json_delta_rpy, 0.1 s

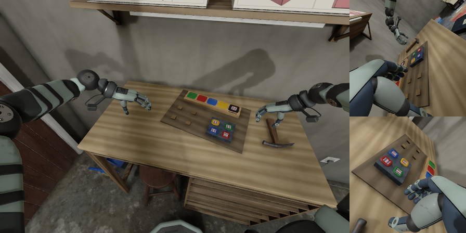R 470 -459 109, -11 3 -99, 66 75 -5, 49, tips 13 10 105, 17 71 106, 3 71 106, -11 72 102. L 566 82 163, -2 -28 -96, 10 96 -28, 81, tips 12 10 103, 18 -90 104, 3 -90 105, -11 -90 102. Base. Head -8 48. Camera 133 -12 589, 66 -9 -74, -14 -99 0

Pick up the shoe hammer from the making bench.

{"right": {"position": {"x": -7.1, "y": -17.9, "z": -8.9}, "rotation": {"roll": 0.3, "pitch": -1.4, "yaw": 4.1}, "grip": 0.62}}
